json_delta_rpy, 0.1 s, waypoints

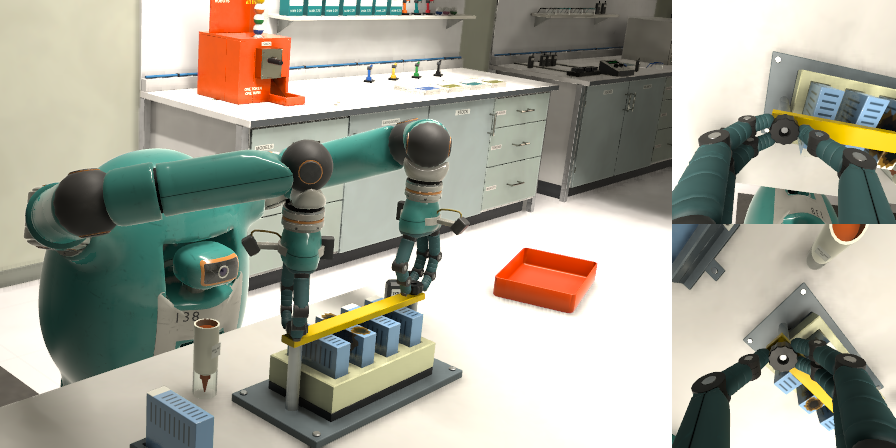R 510 -132 151, -1 0 -100, -78 63 1, 23, tips 0 -23 145, 12 16 146, -12 18 147. L 509 141 150, 0 0 -100, 15 -99 0, 24, tips 0 23 145, 12 -19 147, -12 -16 146. Base. Camera 1349 -989 676, -64 71 -30, 72 69 7

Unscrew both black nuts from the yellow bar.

{"right": {"position": {"x": -0.2, "y": -0.1, "z": 0.0}, "rotation": {"roll": 0.5, "pitch": -0.1, "yaw": 35.8}, "grip": 0.06, "thumb": {"thumb_x": 0.0, "thumb_y": 27.3, "thumb_z": -13.2}, "index": {"index_x": 0.0, "index_y": -20.0, "index_z": -9.1}, "middle": {"middle_x": 0.0, "middle_y": -23.0, "middle_z": -10.0}}, "left": {"position": {"x": -0.3, "y": 0.4, "z": 0.4}, "rotation": {"roll": 0.0, "pitch": -0.1, "yaw": 27.4}, "grip": 0.07, "thumb": {"thumb_x": 0.0, "thumb_y": -23.3, "thumb_z": -10.4}, "index": {"index_x": 0.0, "index_y": 18.4, "index_z": -7.8}, "middle": {"middle_x": 0.0, "middle_y": 15.7, "middle_z": -6.9}}, "base": {"forward": 0.1, "left": 0.1, "turn_left": 0.0}}
